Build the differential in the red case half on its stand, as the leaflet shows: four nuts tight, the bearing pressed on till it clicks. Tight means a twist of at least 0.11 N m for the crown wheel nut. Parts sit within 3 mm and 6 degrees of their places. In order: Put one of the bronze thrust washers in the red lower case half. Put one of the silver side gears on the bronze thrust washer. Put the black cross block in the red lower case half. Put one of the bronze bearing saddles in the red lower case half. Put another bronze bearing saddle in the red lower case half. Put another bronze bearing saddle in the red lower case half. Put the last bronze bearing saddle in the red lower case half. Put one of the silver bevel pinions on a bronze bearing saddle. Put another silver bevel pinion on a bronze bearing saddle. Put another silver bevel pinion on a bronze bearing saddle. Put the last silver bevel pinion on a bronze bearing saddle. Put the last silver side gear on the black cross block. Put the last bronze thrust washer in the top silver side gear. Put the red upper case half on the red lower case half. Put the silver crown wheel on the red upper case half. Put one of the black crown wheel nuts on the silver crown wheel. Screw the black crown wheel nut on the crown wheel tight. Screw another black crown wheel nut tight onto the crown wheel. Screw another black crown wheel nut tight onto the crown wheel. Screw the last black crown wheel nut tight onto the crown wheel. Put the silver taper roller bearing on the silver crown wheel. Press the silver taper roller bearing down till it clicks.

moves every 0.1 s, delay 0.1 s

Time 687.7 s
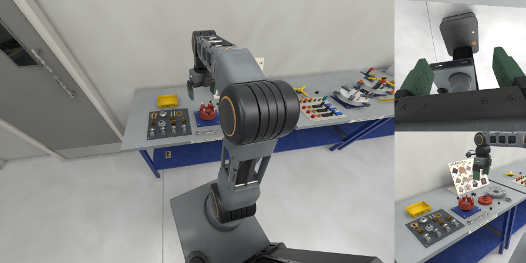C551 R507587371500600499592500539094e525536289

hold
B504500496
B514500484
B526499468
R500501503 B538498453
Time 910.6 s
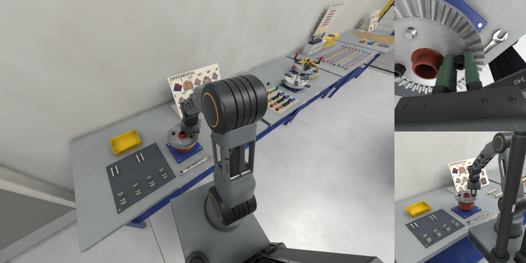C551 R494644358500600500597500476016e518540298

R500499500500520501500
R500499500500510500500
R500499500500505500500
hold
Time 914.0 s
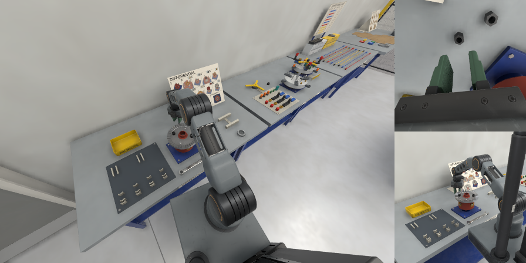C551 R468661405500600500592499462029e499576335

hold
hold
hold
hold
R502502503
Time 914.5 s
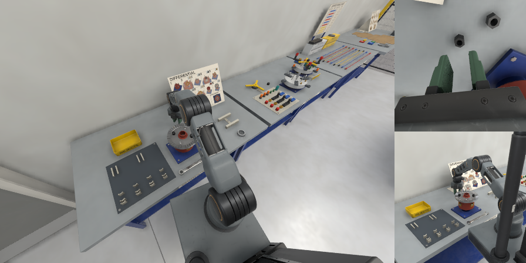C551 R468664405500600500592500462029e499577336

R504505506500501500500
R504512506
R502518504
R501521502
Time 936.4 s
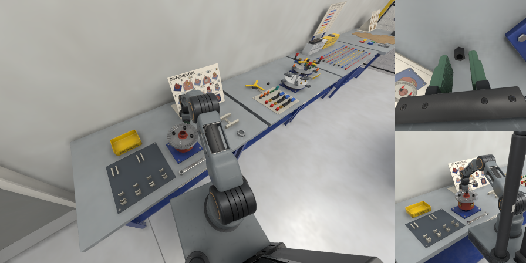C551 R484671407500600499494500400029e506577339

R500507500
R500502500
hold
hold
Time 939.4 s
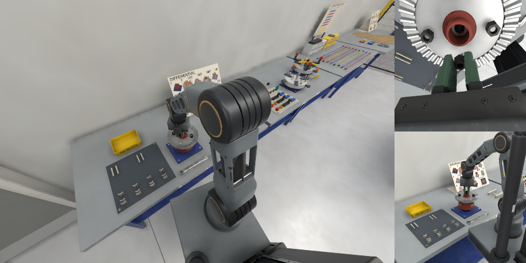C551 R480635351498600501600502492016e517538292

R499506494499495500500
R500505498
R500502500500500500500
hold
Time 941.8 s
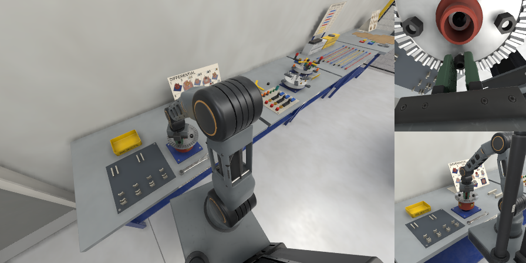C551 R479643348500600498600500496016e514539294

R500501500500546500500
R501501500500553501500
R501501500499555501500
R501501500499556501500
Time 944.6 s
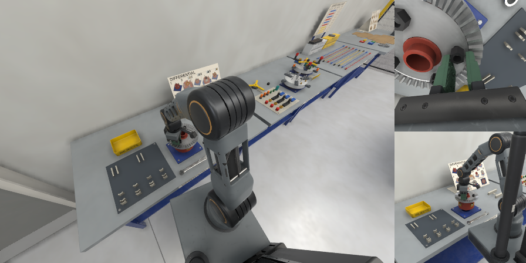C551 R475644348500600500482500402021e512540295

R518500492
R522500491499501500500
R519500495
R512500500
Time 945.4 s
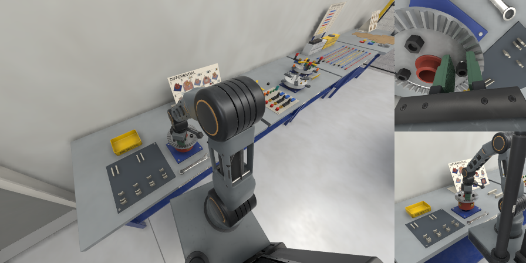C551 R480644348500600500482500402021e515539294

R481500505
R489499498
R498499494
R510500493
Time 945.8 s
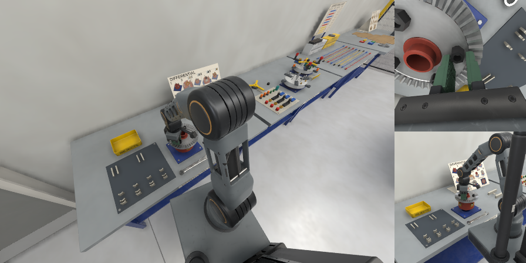C551 R475644348500600500481500402021e512540295

R518500492
R522500492
R520500494
R512500501
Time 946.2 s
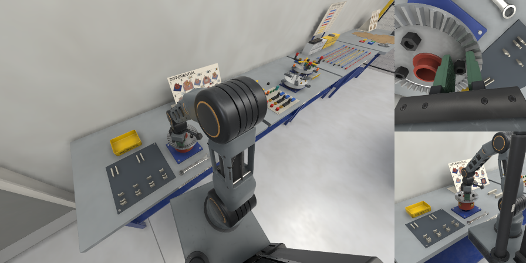C551 R482644346499600501482501402021e515538292

R502500506
R490500507
R481500508
R479500507
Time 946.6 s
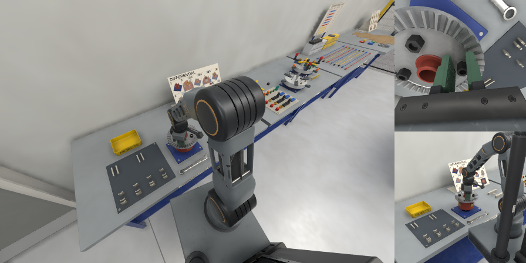C551 R481644348500600499482499402022e515539294

R481499505
R488499498
R498499494
R510500493
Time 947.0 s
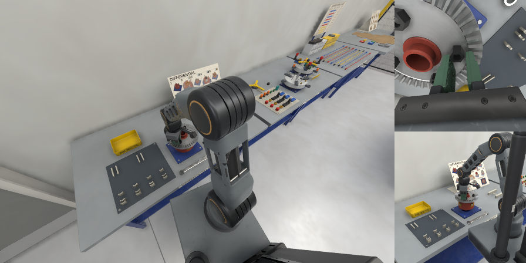C551 R474644348500600500482500402021e512540295

R519500493
R522500492
R519500494
R512500501
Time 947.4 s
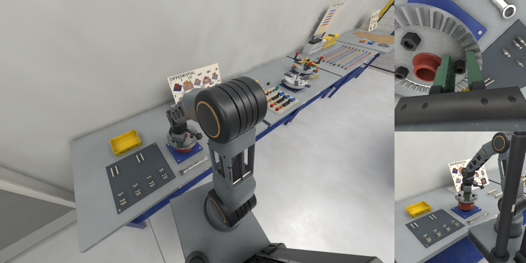C551 R481644346499600501482500402021e515538292

R503500506
R490500507
R481500507
R478500508
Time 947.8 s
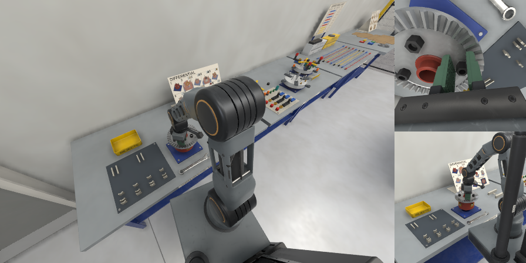C551 R482644348500600500482499402021e515539294

R481500505
R489500498
R498499494
R510500493
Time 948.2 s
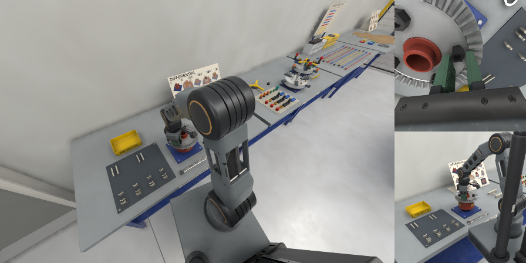C551 R474644348500600500482500402021e512540295

R518500492
R522500492
R520500495
R512500501
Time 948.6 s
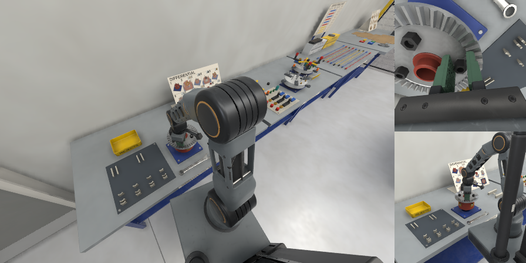C551 R482644346499600501482501402021e515538292

R502500506
R490500507
R482500507
R478500508
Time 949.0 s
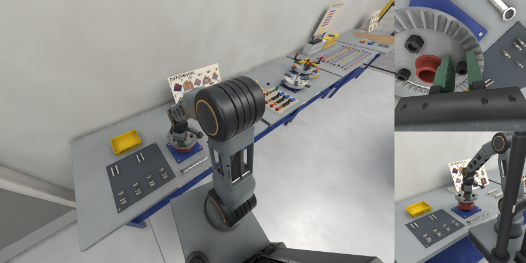C551 R482644348500600499482499402022e515539294

R481499505
R489499498
R498499494
R510500493
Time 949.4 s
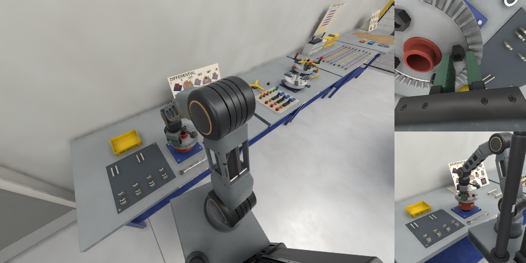C551 R475644348500600500482500402021e512540295

R518500492
R522500492
R520500494
R512500501
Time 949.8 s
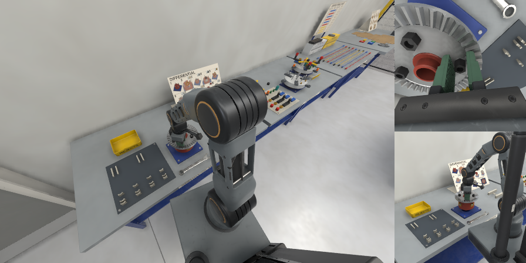C551 R482644346499600501482501402021e515538292

R502500506
R490500507
R482500508
R479500507
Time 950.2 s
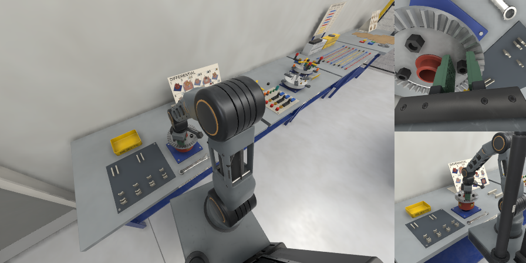C551 R481644348500600499482499402022e515539294

R481500505
R488500498
R498499494
R510500493
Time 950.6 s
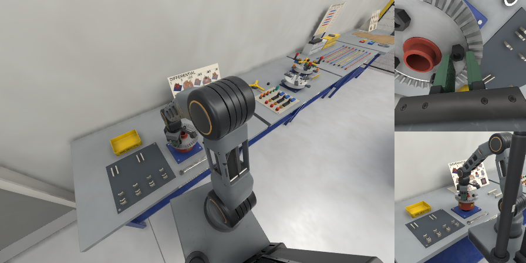C551 R474644348500600500482500402021e512540295

R516500493
R511500497
R505500500
hold
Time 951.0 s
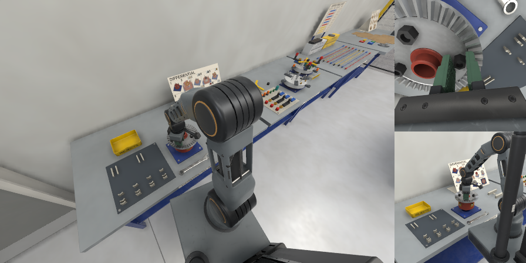C551 R478644347499600501482501402021e514539293

hold
R496500504
R492500507
R490500506
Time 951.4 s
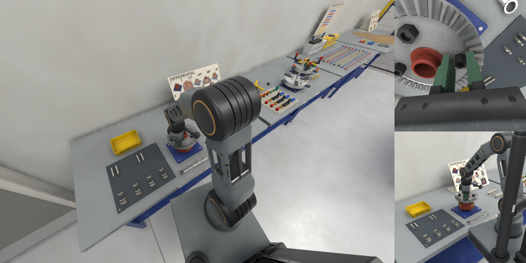C551 R478644348500600500481500402021e513539295

R490500505
R492500500
R497499494
R507500492
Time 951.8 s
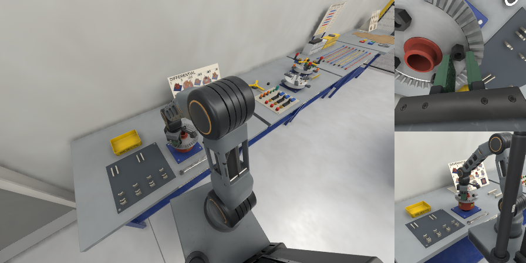C551 R474644348500600500481500402020e512540296

R515500494
R514500497
R509500500
hold
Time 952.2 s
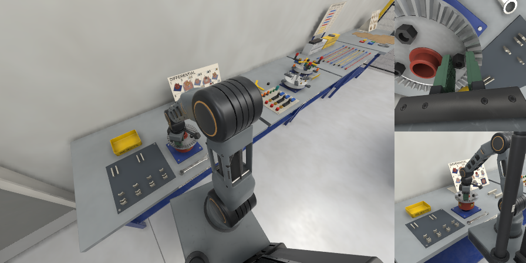C551 R479644347499600500482500402020e514539294

hold
hold
hold
R496500504
R492500507
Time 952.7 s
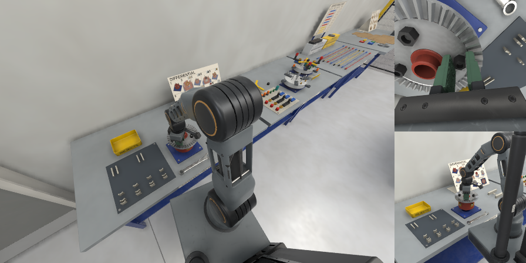C551 R479644347500600500481500402020e514539294

R490500506
R489500504
R491500499
R496500494
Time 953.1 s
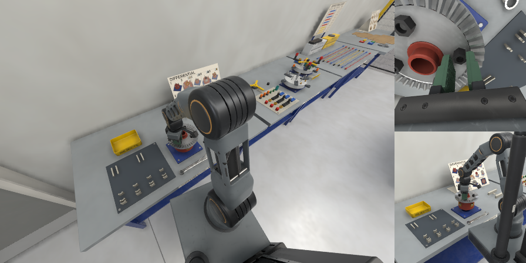C551 R475644349500600499481499402021e512540296

R507500492
R515499494
R514500496
R509500500
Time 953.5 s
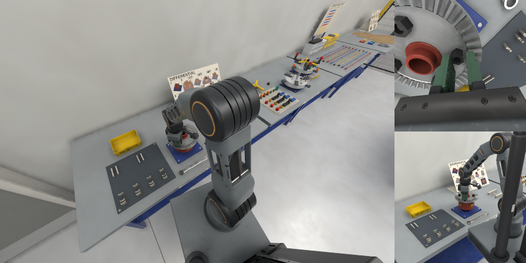C551 R477644347499600501482501402021e514539294

R504500501
hold
hold
hold
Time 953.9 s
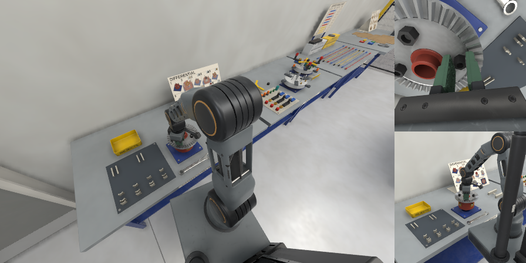C551 R479644347500600500482500402020e514539294

R496500503
R492500506
R490500506
R489500504
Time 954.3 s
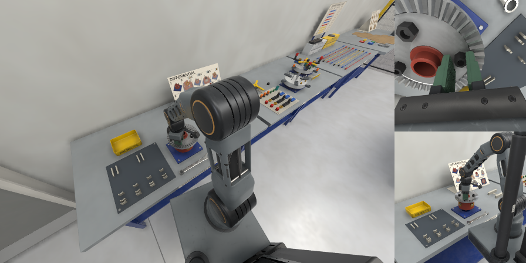C551 R477644348500600499481499402021e513539295

R492500499
R497500494
R507500492
R515499494
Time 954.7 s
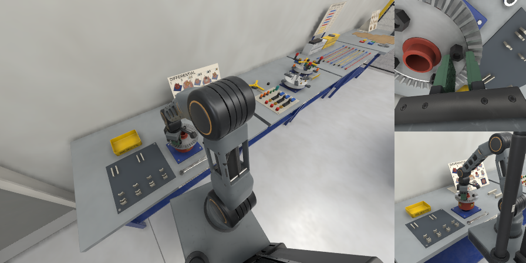C551 R475644348500600500482500402021e512540295

R513500497
R507500500
R503500501
R501500501
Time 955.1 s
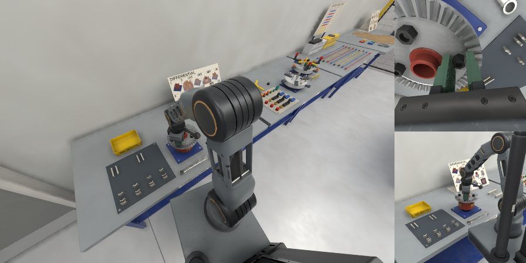C551 R479644347500600500482500402020e514539294

hold
hold
R496500504
R492500507
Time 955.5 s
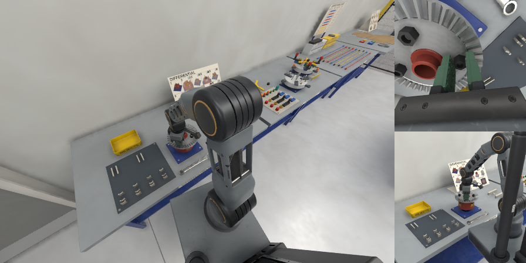C551 R479644348500600500481500402020e514539294

R490500505
R489500504
R492500499
R496499494
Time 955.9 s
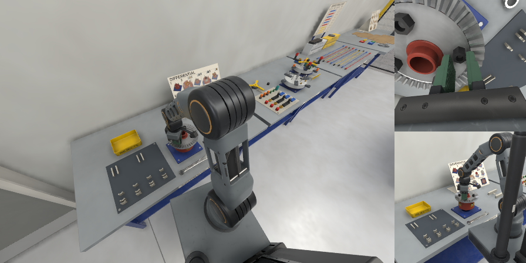C551 R475644349500600500481500402020e512540296

R507500492
R515500494
R514500496
R508500500
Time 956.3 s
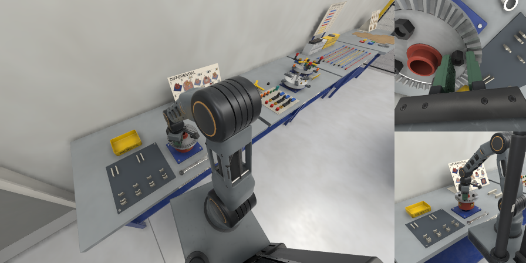C551 R478644347499600501482501402021e514539294

hold
hold
hold
R501500500500500500480
hold
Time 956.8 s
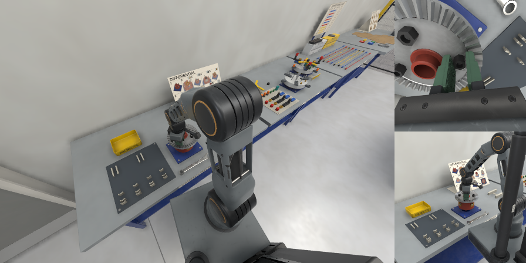C551 R479644347500600500481500402020e514539294

hold
hold
hold
R500500500
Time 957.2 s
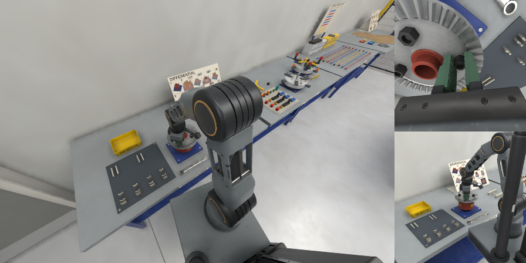C551 R479644347500600500481500402016e514539294

R500500500500501500500
R500500500500503500500
R500500500500508500500
R500500500500515500500
R500500500500519500500
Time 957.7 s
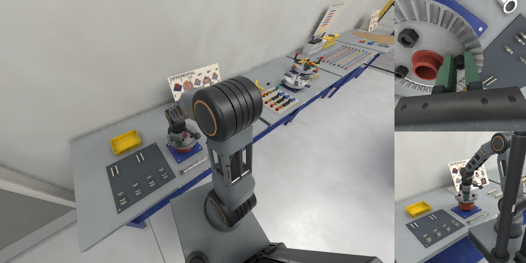C551 R479644347500600500478500402016e514539294

R500500500500520500500
R500500500500517500500
R500500500500511500500
hold
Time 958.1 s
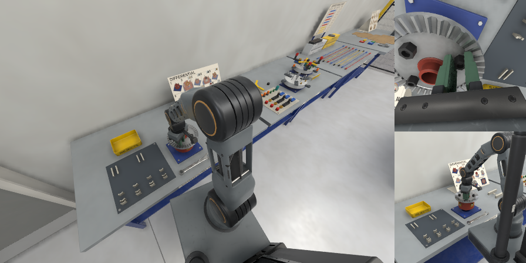C551 R479644347500600500450500413016e514539294

R500500500500503500500
hold
hold
R500500500500501500512
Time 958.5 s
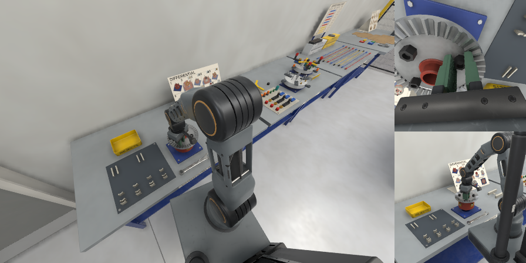C551 R479644347500600500447500415016e514539294

hold
hold
hold
hold
hold
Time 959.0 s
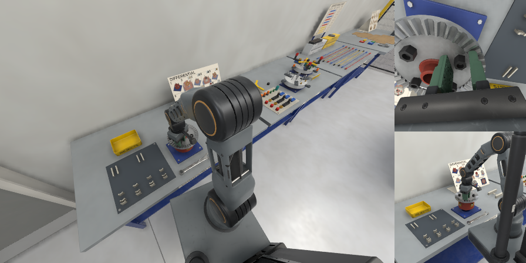C551 R479644347500600500447500415028e514539294

R500499500
R500496500
R500492500
R502488501
R505485503
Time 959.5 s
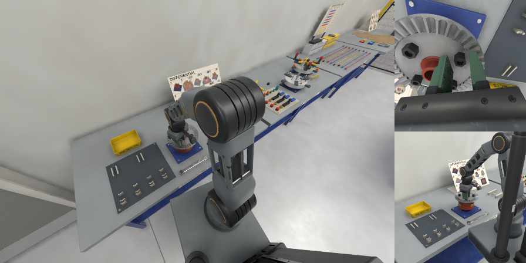C551 R479642347500600500447500416028e515539293

R515489506
R526496511500499500500
R538500516500498500500
R546501520500497500500
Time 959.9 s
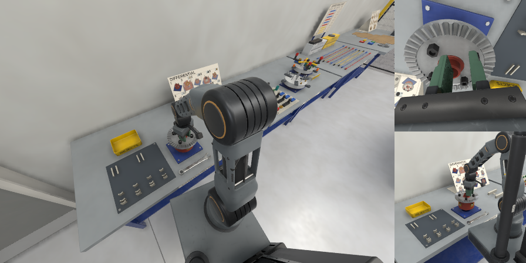C551 R488638351500600500447500415028e518537291

R550503521500497499500
R553507522500498499500
R553512522500498499500
R553516522500497499500
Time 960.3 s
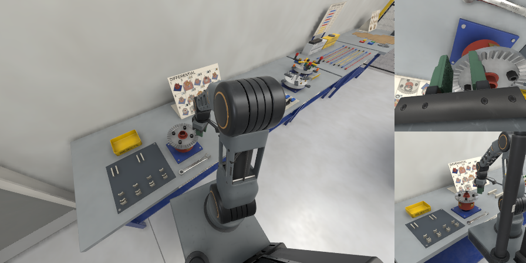C551 R510640361499600500451499413028e523538295

R552518522500497499500
R553520522500497499500
R553520522
R553520522501498499500
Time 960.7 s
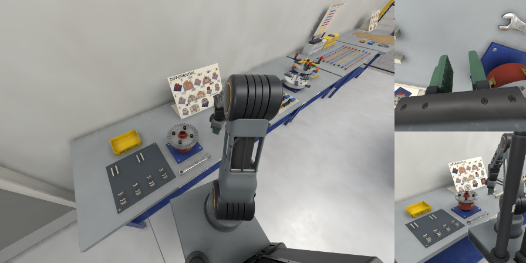C551 R533648370499600499454499411028e529542306

R553520522501497499500
R552520522500497499500
R552520522500497499500
R550519521
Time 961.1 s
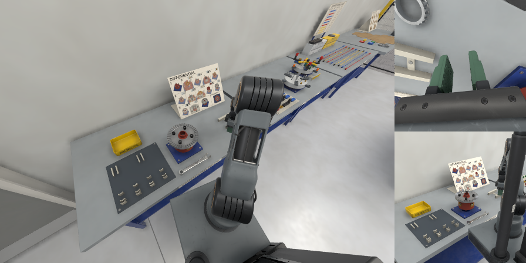C551 R556657380500600499458499409028e539550318

R542516517501498500500
R533513514
R520508509500499499500
R509504504500499499500
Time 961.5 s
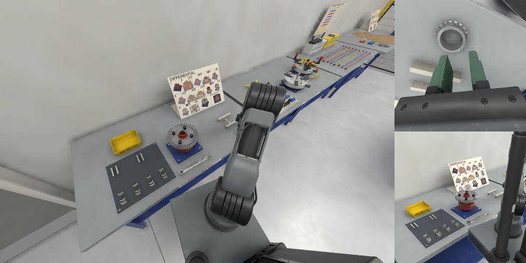C551 R573663387499600500460499408028e548559326

R503501501
hold
hold
hold
R503501501500500500540
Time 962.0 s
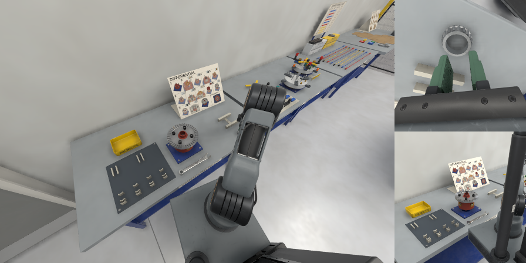C551 R574664388500600500461500408028e550561327

R506502501500499500540
R505505500500499500540
R503508500500500500540
R501511500500500500539
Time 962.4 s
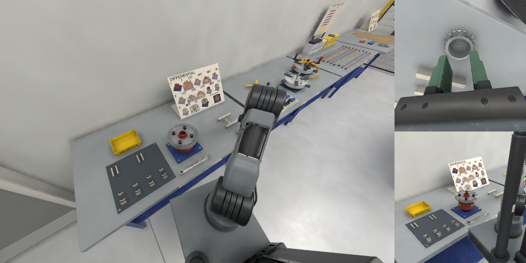C551 R576665388500600500462500408035e551562327

R500512500
R500513500
R500513500
R500513500
